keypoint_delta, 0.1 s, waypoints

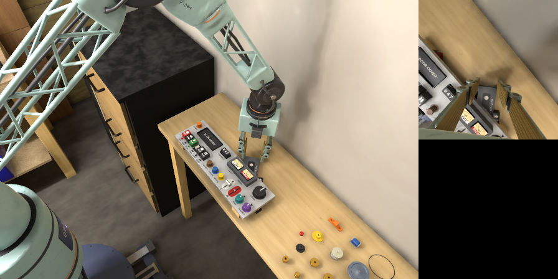R 141 914 675, 0 100 4, 97 1 -23, 55. Base. Camera 947, -2 78 63, 100 2 0

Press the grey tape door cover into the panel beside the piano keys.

R513499498509500491494498514 B500500500
